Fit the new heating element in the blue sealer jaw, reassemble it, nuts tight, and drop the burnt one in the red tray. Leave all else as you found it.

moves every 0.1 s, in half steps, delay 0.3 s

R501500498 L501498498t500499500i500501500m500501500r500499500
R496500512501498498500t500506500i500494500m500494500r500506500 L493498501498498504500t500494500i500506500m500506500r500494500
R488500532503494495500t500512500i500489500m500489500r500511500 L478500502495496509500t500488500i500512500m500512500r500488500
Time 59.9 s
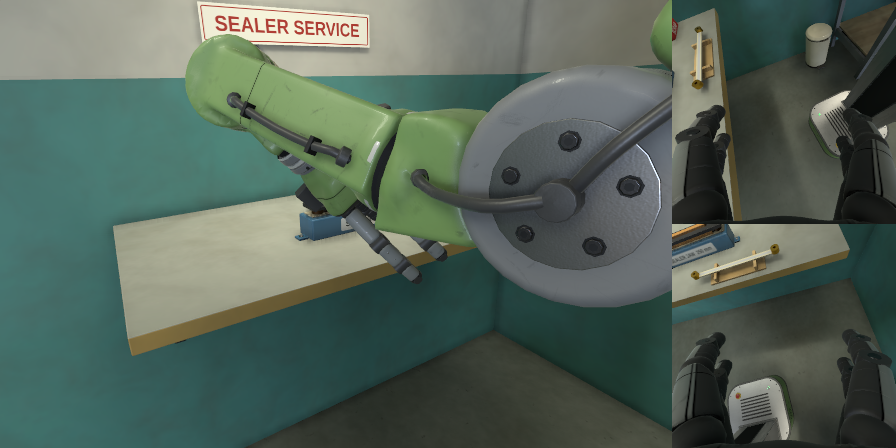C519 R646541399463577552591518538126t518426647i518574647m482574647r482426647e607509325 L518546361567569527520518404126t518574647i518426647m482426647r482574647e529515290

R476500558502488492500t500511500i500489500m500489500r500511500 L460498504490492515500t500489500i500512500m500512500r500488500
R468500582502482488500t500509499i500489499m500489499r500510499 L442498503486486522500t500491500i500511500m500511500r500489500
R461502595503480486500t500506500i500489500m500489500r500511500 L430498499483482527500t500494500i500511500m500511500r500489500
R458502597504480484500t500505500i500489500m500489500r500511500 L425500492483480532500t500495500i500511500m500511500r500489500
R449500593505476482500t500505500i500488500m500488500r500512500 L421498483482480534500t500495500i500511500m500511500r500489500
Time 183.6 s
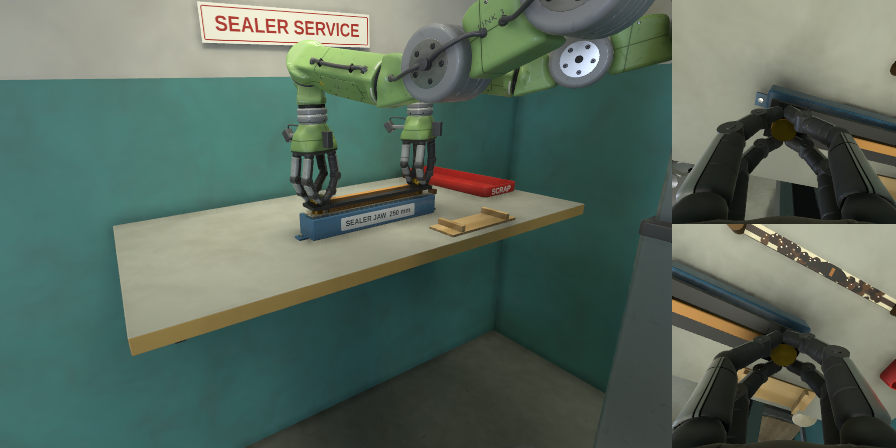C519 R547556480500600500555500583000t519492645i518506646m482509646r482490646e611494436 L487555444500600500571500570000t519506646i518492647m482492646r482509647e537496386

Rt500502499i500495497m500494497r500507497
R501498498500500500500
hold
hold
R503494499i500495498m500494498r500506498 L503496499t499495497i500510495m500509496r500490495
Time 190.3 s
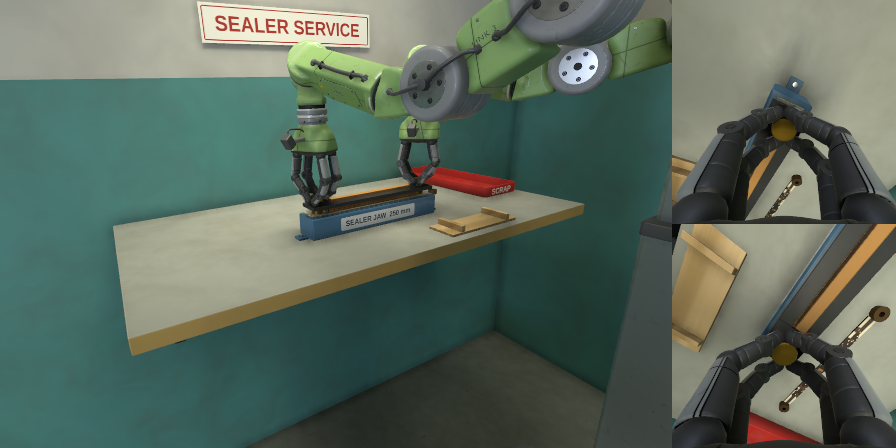C519 R547556480500600500412500547000t519493646i518508646m482509646r482492646e611497436 L487556444501600500425500566000t519507646i518492647m482493646r482509647e537503386

R503498499500612500500 L500498500502612501500
R503498499500610500500 L502498501502610501500
R503498499502612501500 L502498501500612500500
R503498499502612501500 L502498501500612500500e499496502
R503498499500608500500 L502498501500608500500
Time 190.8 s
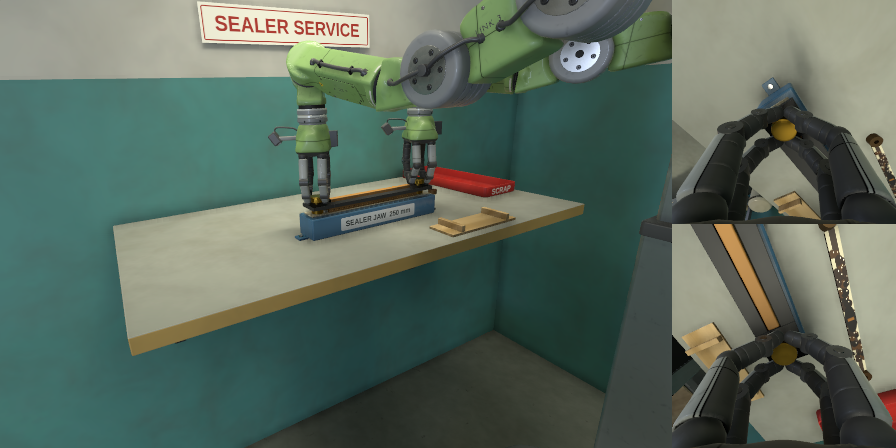C519 R547556480500600500495500600000t519493646i518508646m482509646r482492646e611492436 L487556444500600500518500598000t519507646i518492647m482493646r482509647e537498386

R503498499500590500500 L502498501500590500500
R503498499500568500500 L503498499500568500500
R503498499500538500500t500505498i500493497m500492497r500509496 L503498499502538501500
Rt500504498i500494498m500493497r500507497 L502498501502514501500
hold
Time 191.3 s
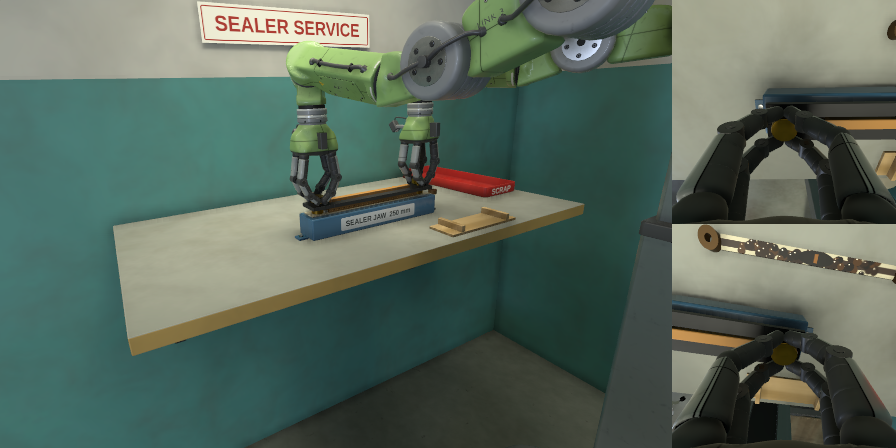C519 R547556480500600500580500560000t519493646i518508646m482509646r482492646e611487436 L487556444500600499591500541000t519507646i518492647m482493646r482509647e537496386

R503498499500500500500t499504498
hold
Ri500494497m500493497 Lt499494497i500513494r500488494
R503496499t499501499i500498498m500497498r500504498 L503494499t499498498i500508496m500506497r500493496
R503492499t499495500i500504500m500503500r500497500e500504500 L503490499t499505500i500498499m500497500r500501499
R503488499t499491500i500508501m500507500r500492500 L502488501t499509501i500492500m500491501r500507500
R503486499t500491500i500509501m500507500r500492500 L503484499t499509501i500491500m500490501r500508500
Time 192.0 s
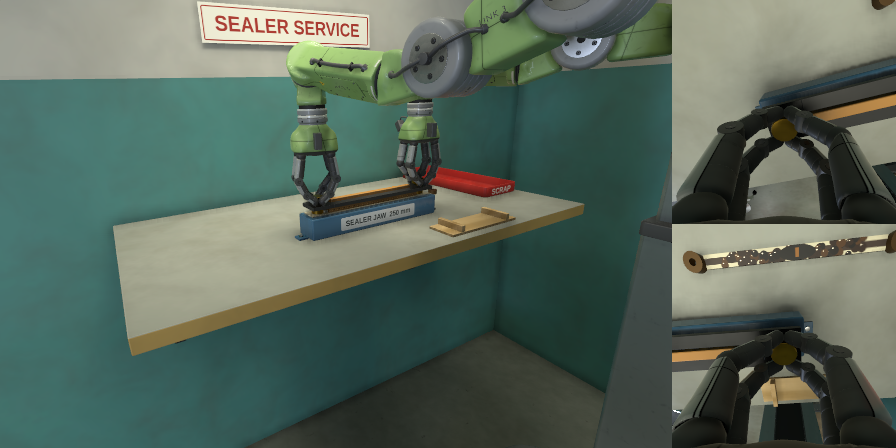C519 R547556480500600500589500546000t519493646i518508646m482509646r482492646e611486437 L487556444500600500597500524000t519507646i518492647m482493646r482509647e537495386

R503488499t500494501m500507501r500493500 L503486499500500500500t500507500i500492500m500491500
R503494499500496500500i500503500m500504500r500497500 L503494499498494499500t500502500i500496500m500496500r500504500
R501498498500470500500t500500501m500501500 L503498499500472500500i500499500m500499500r500501500
R501500498500438500500t500501500r500501500 L503500499500444500500m500501500
R501500498500410500500 L501500498500416500500r500499500
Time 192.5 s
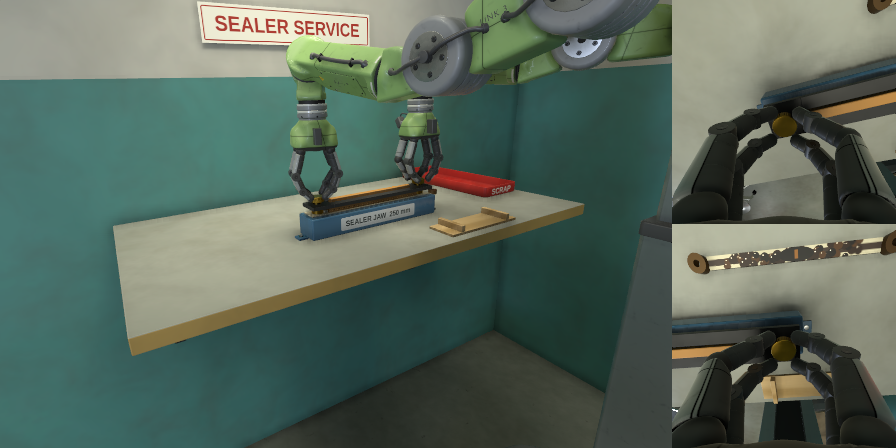C519 R547554480500600500589500546018t518483646i518517646m482516646r482483646e611486436 L487553444500600500597500525017t518517647i518484647m482483647r482517647e537495386

R503498499500392500500 L501498498500398500500
R503498499500384500500 L503498499500392500500
R503498499499382502500 L503498499500390500500
R503500499499382502500 L503498499500388500500
R503500499500382500500 L501498498500388500500
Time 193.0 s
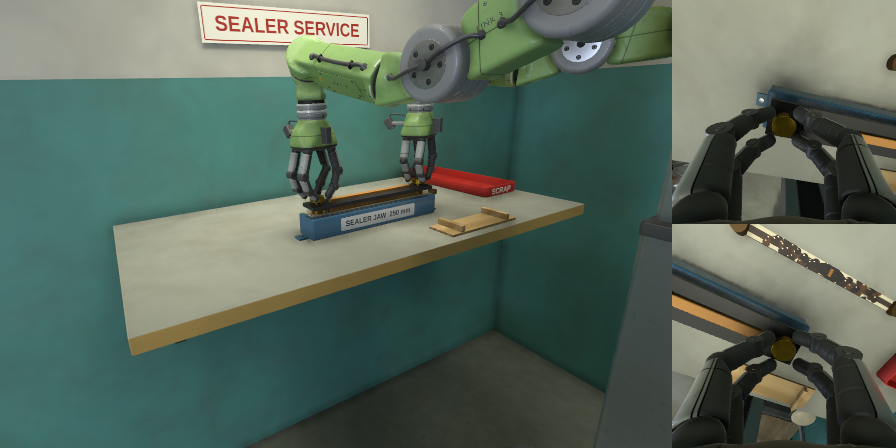C519 R547553480500600500545500589018t518483647i518517646m482518646r482483646e611489436 L487553444500600500567500574019t519517647i518483647m482483647r482517647e537497386

R501498498500382500500 L503500499500388500500
R501498498500382500500 L503498499500390500500
R503500499500382500500 L503498499500390500500
R503500499500382500500 L503498499500388500500
R503498499500382500500 L501498498500388500500
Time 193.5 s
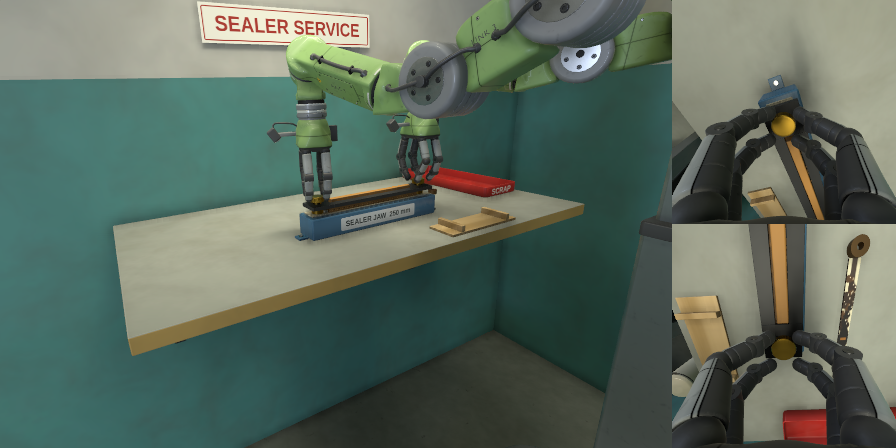C519 R547553480500600500442500582018t518483647i518517646m482518646r482483646e611493436 L487553444501600500472500596019t519517647i518483647m482483647r482517647e536503386

R501498498500382500500 L501500498500390500500
R501500498500382500500 L501500498500390500500
R501500498500382500500 L503498499498388499500
R503498499500382500500 L503498499500388500500
R503498499500382500500 L503498499500388500500
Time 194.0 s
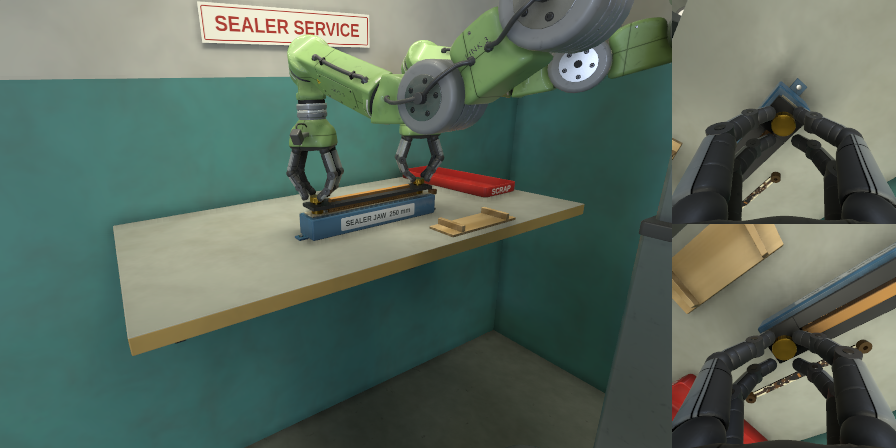C519 R547553480500600500401500486018t518483647i518517646m482518646r482483646e611497436 L487553444500600501403500525018t519517647i518483647m482483647r482517647e536508387

R503498499500382500500 L503498499500390500500
R503498499500382500500 L503498499500390500500
R501500498500382500500 L501500498500390500500
R501500498500382500500 L501498498500390500500e495506504
R503498499500382500500e496508503 L501498498500390500500e498498504
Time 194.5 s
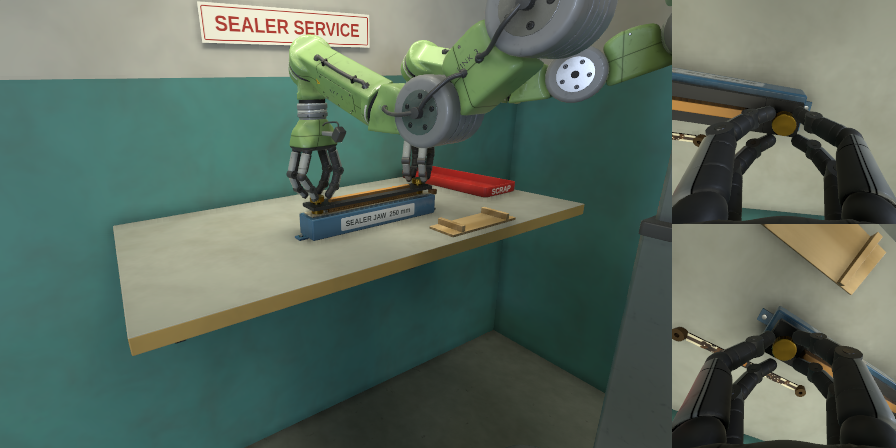C519 R547553480500600500467500406018t518483647i518517646m482518646r482483646e611501437 L487553444500600500429500430018t519517647i518483647m482483647r482517647e535512388

R503498499500384500500 L503498499500390500500
R503498499500382500500 L503498499500388500500e498500504
R501500498499384502500 L503500499500388500500e499496502
R501506498499404502500e498510504 L501500498500388500500e500496500
R503512499502430501500t500503500i500498500m500498500r500502500 L501498498502392501500t500497500i500503500m500503500r500497500
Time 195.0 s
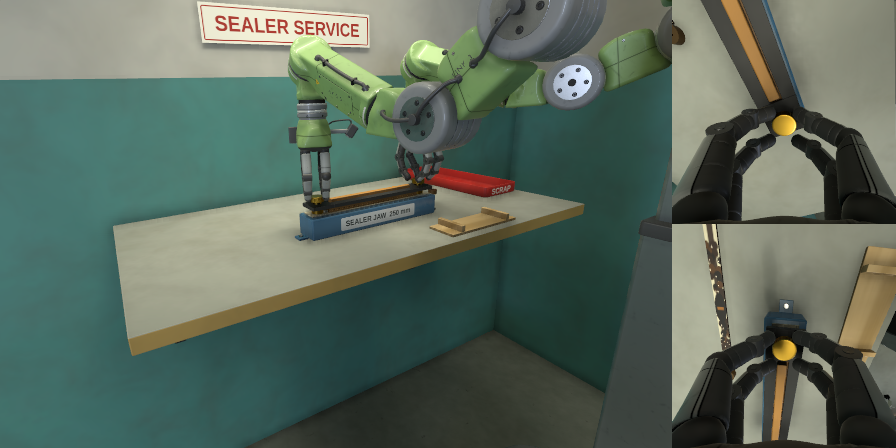C519 R547553480500600500560500420018t518483647i518517646m482518646r482483646e610504437 L487553444500600500513500401018t519517647i518483647m482483647r482517647e535514389

R503508499502460501500t500506500i500496500m500496500r500504500 L503504499502412501500t500494500i500505500m500505500r500495500
Ri500496500r500505500 L503512499500436500500i500505500m500505500r500495500
Rt500506500i500495500m500496500r500505500 L503508499500464500500t500494500i500505500m500505500r500494500
Rt500506500i500495500m500496500r500505500 Lt500494500i500505500m500505500r500494500
Rt500506500i500495500m500496500r500505500 L501500498500498500500t500494500i500505500m500506500r500500499
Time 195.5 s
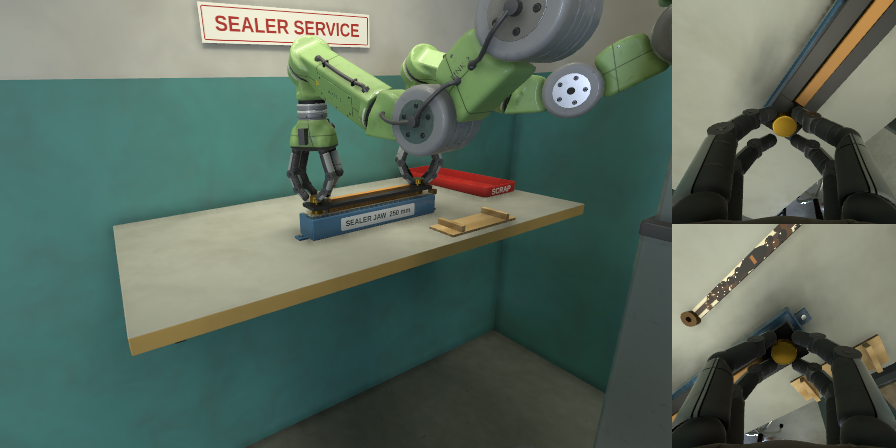C519 R547555480500600500600500495014t518486647i518516646m482516646r482485646e610507437 L487554444500600500593500464014t519515647i518485647m482485647r482515647e535515389

R503500499500506500500t500505499i500495500m500495500r500499500 L501500498500506500500t500500499i500505500m500501500
R503500499500530500500i500500499m500495500r500499500 L501500498500530500500i500506499m500500499r500501499
R503500499500560500500t500504499i500501500m500494500 L503500499500558500500t500494497i500505497m500506497r500494498
R503500499500588500500t500505498i500495498m500495498r500506498e500496500 L503498499500586500500t500489496i500511494m500513494r500486495e504482497
R503500499500606500500t500509496i500487495m500488494r500513495 L504498497500604500500t500485494i500517491m500519491r500480492
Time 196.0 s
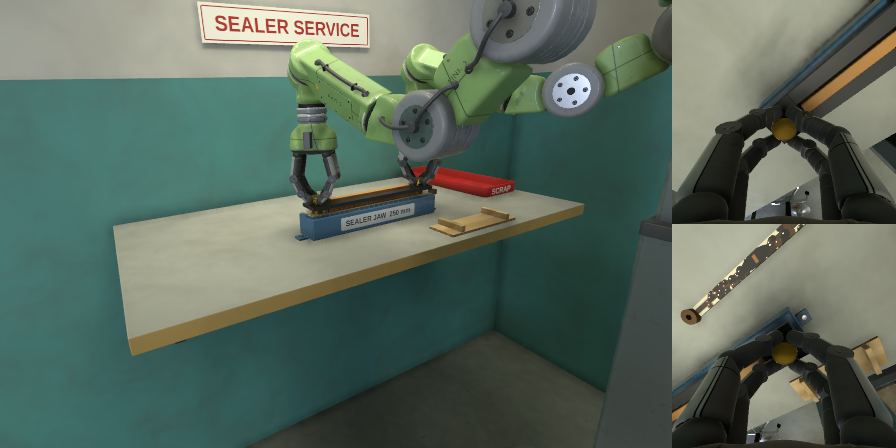C519 R547555480500600500600500494002t519492648i518510647m482512647r482489647e610507437 L487555444500600500597500478003t519509648i518490647m482490648r482512647e535516389

R503500499500614500500t499513493i500481491m500482490r500519491 L503498499500612500500t499486494i500518491m500519491r500481492
R504498497500616500500t499514493i500481491m500481490r500518491 L503496499500614500500
R501498498500618500500 L503496499502614501500
R501496498500618500500m500483492 L503496499502614501500
R503496499502616501500 L503496499500614500500
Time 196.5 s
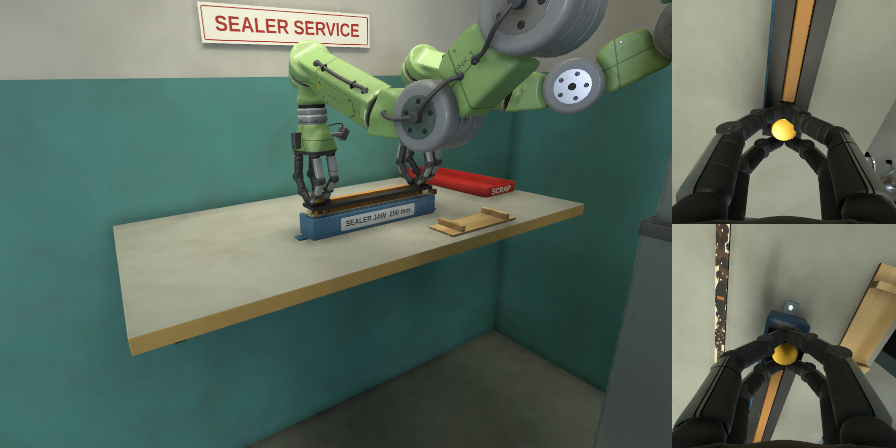C519 R547555480500600500565500424000t519495647i518508646m482510646r482491646e610505437 L487555444500600499553499415000t520505646i518491646m482493645r482509646e535513388

R503496499502616501500 L503496499500614500500
R501496498500616500500 L502496496500614500500
R502496501500616500500 L502496496501614503500
R503496499500616500500 L501496498501614503500
R503496499502618501500 L501496498500614500500
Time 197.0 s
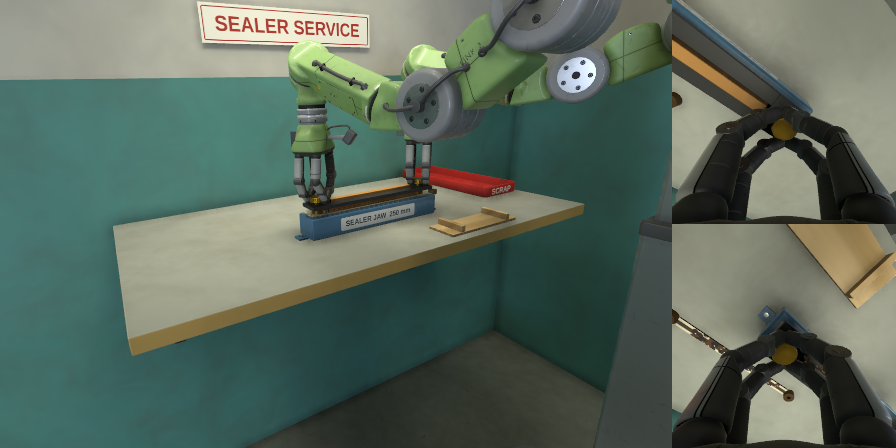C519 R547556480500600500463500407000t519496646i518507646m482509646r482493645e611500436 L487555445500600500452500412000t520504645i518492646m482496645r482506645e536509387

R502496501502616501500 L501496498500614500500
R502496501500616500500r500515493 L501496498502614501500
R502496501500618500500 L501494498502616501500
R502494501502616501500 L499496497499614502500
R502494501502602501500 L498496499499604502500
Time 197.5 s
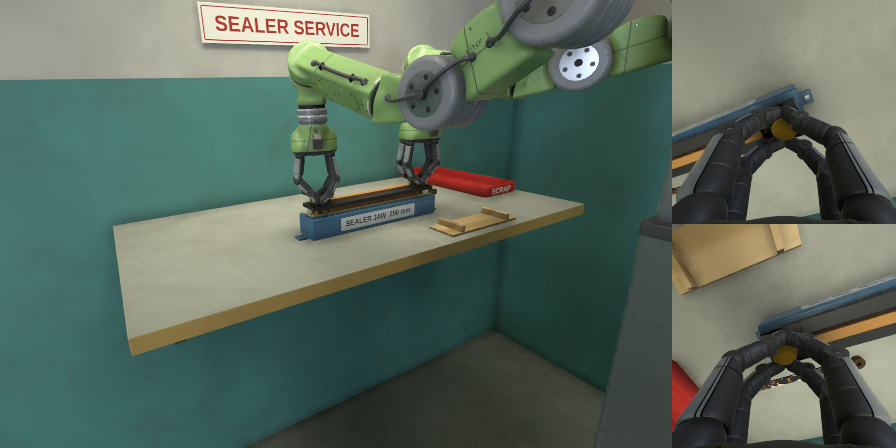C519 R547556480501600500401501488000t520498645i518504645m482508646r482495645e611495436 L487556444501600500400501498000t520500644i518492646m482498644r482506645e537505386

R502496501502588501500m500484492r500513493 L499496497502592501500t498496498i500521490m500512494r500483492
R502496501500576500500 L498496499502578501500
R502494501500570500500 L498496499500570500500
R502494501500568500500 L498496499500566500500
R503494499502566501500 L498496499502564501500
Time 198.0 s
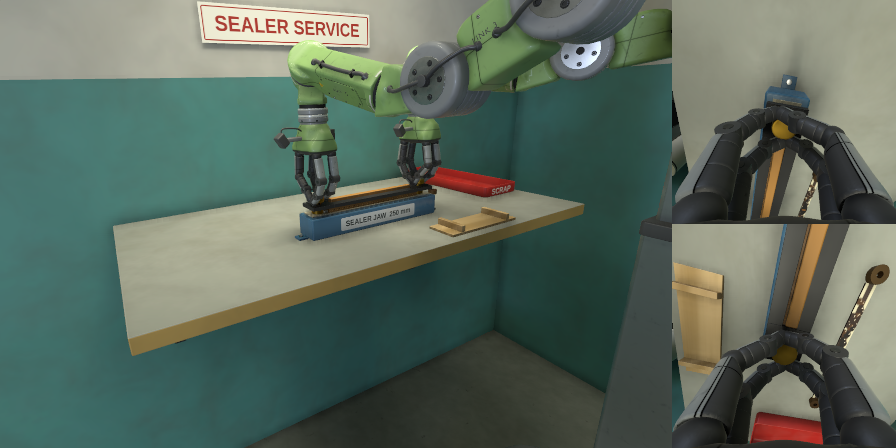C519 R547556480500600500434500575000t520498645i518504645m482507645r482496645e611491436 L487555444500600500443500582000t520498643i518489647m482498644r482508646e537502386

R503494499502566501500 L499496502502566501500
R503494499500566500500 L499496502500566500500
R502494501500566500500 L499496502500566500500r500482491
R502494501500566500500 L499496502502566501500
R503494499500562500500 L501496503502566501500i500524489
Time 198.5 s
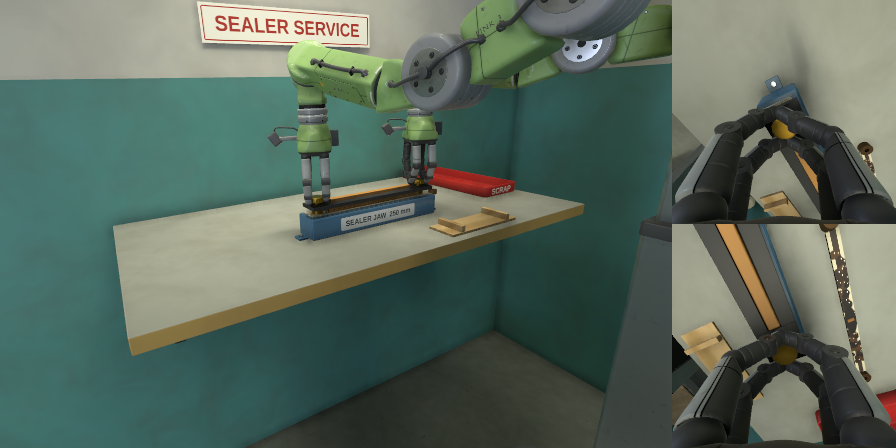C519 R547556480500600500484500599000t520498645i518504645m482507645r482496645e611488436 L487555444501600500494500600000t520497642i518489647m482498644r482508646e537499386

R502494501500556500500i500487493 L500496504502566501500
R502494501500536500500 L502496505500566500500e498500504
Re504548497 L503496504499566502500t498499500
Re504548497 L503498504500568500500
Re504546497 L503498504500566500500
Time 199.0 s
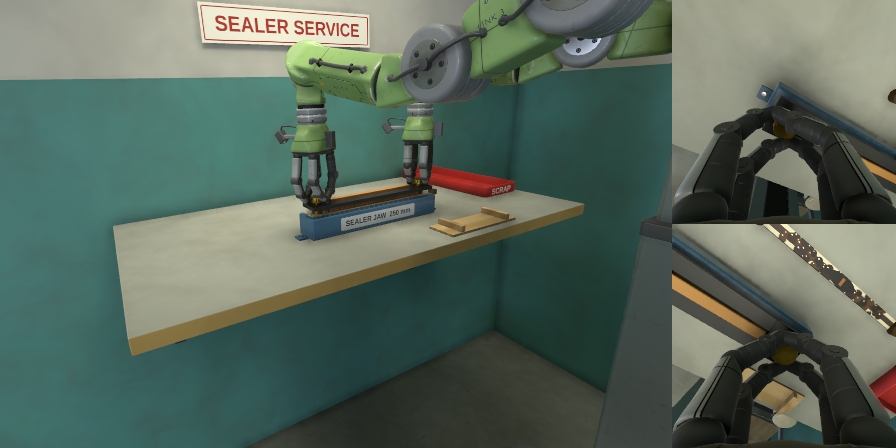C519 R547556480500600500540500592000t520497646i518503644m482507646r482497644e611485437 L487555444501600500552500586000t521494641i518487648m482501643r482508646e537497385

Re504548497 L503500504500562500500r500478490e498504504
L503504504500552500500
L501506503500532500500
hold
hold
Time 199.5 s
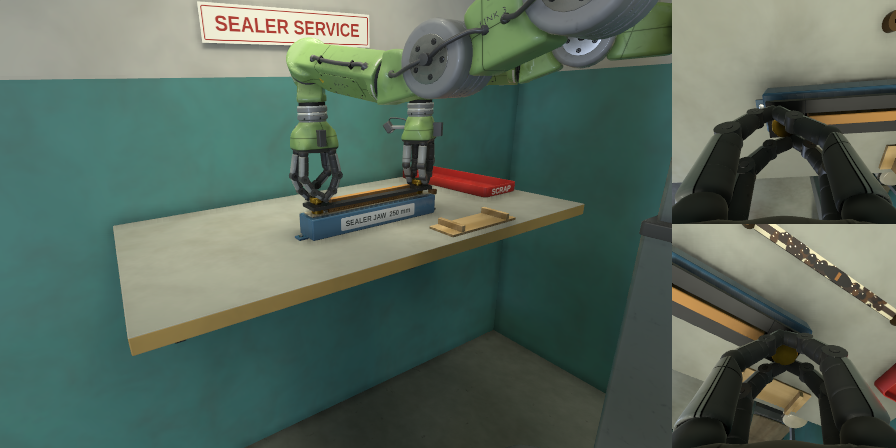C519 R547556480500600500548501588000t520497646i518503645m482507645r482497644e611486437 L487554444500600500593500537000t520494641i518487648m482504642r482512647e537496386

R503492499500482500500e503512499 L500504500500476500500e499502502
R503492499500458500500t499506496i500493496m500490495r500506496 L500502500500454500500t499503502i500518492m500500499r500483493
R503488499500452500500t499494500i500505500m500501499r500496500 L500500500500448500500t499513503i500505496m500489503r500495496
R503486499500456500500t499486501i500512501m500510501r500489501 L500498500500452500500t499519505i500496499m500482505r500505499
R503482499500468500500t499485502i500512501m500512502r500489501 L499492502500466500500t499518504i500494499m500481505r500506499
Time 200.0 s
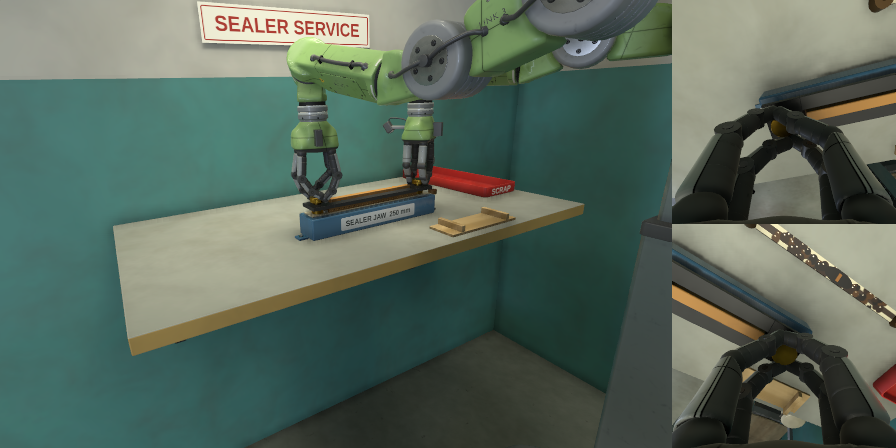C519 R547556480500600500543501590000t520497645i518503645m482507645r482496645e611487437 L487554444500600500595500530000t520496642i518488648m482503642r482512648e537496386

R501478498500482500500t498486502i500511501m500513502r500490501 L499486502500480500500t499514503i500494499m500479505
R502486496t499494501i500505501m500506501r500495501 L498484499t499506501i500496499m500480505
R501488498501498498500i500503500m500503500r500497500 L499484497m500493501r500502500
R503486499t500494500i500506500m500506500r500494500 L499470497501500503500t499506500i500493500m500495500r500507500
R503482499t500489500i500512500m500511500r500489500 L492456498503502504500t500511499i500489500m500492499r500513500
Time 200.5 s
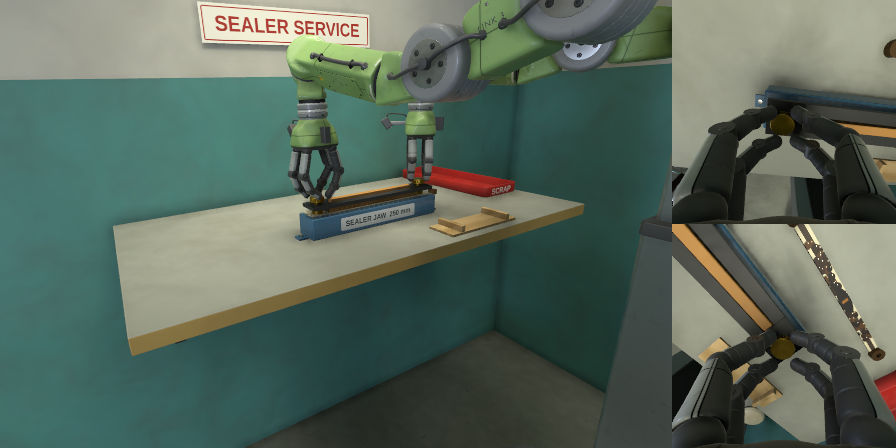C519 R547552480500600500511500599017t519483647i518517646m482516647r482483646e611487436 L487552445501600500580500560016t519516646i518484647m482486646r482516646e537497386

R502476501499498502500t500485500i500516500m500516500r500484500 L464454495506508510500t500516500i500484501m500487500r500517501
R497472505501494503500t500487500i500515500m500515500r500485500 L433460490509514516500t500515500i500485500m500486500r500516500
R490476515504486502500 L413468485513520523500
R481482524505478503500 L406474484514522525500
R476490528504474505500 L405478486512520524500t500501500i500498500
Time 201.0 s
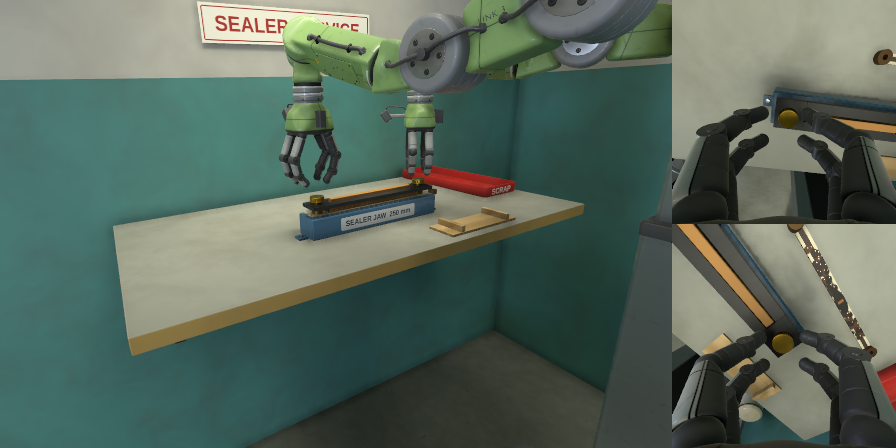C519 R547548480500600500509500600042t518470647i518529647m482528647r482472647e611485437 L483544444497600502581501559040t519529646i518472646m482472647r482528647e536494386

R478494529504474505500t500499500 L412480487510518523500
R482496525505478503500 L433482490509514521500
R488496519505482503500 L456486493506510514500
R492496511504486505500 L480492494502506508500
R495496509503490504500
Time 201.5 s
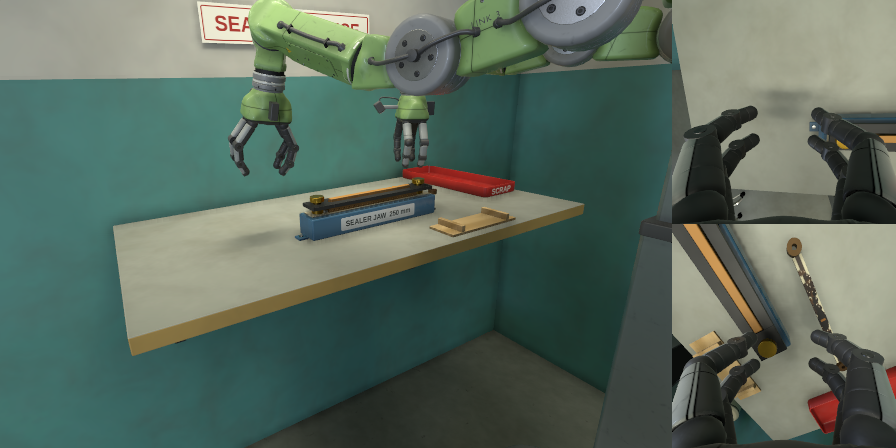C519 R542544487497600503490497599059t518463647i518538647m482538647r482462647e607485440 L458538441479597515589513544059t518538647i518462646m482462647r482538646e531495385

hold
R502498501
hold
hold
hold
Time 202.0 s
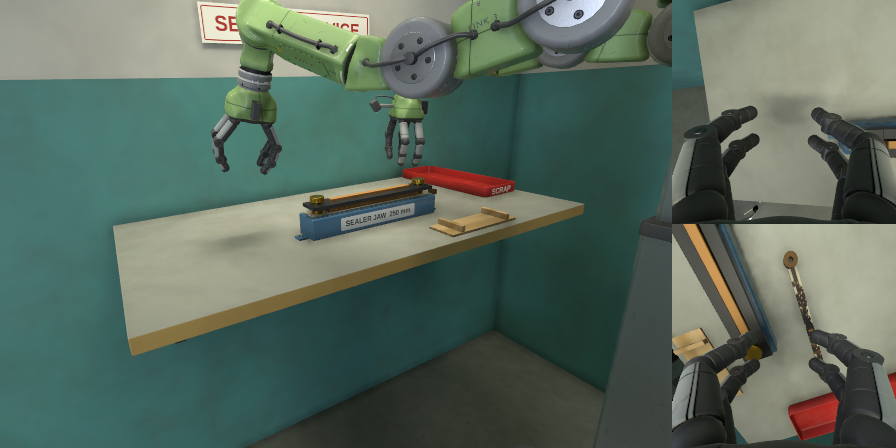C519 R539544490494600505479494597060t518462647i518538647m482538647r482462647e605485442 L452536440473594519590518540060t518538647i518462646m482462647r482538646e530495385

hold
R505498498
hold
hold
L504498500
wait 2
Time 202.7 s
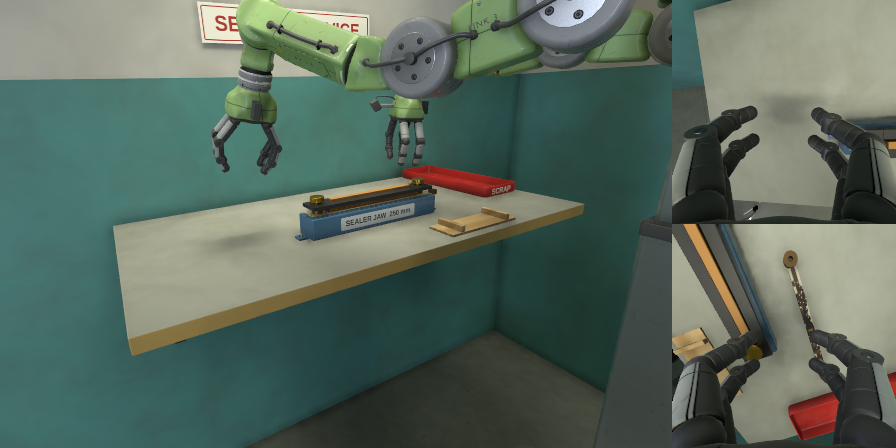C519 R539543490494600505479494598060t518462647i518538647m482538647r482462647e606485441 L452536440473594519590518540060t518538647i518462646m482462647r482538646e530495385

Rt500495501i500505501m500505501r500495501
Rt500483503i500517503m500517503r500483503
Rt500475502i500528501m500528501r500472501
Rt500472499i500529499m500530499r500471499
Ri500520497m500520497r500480497
Rt500488497
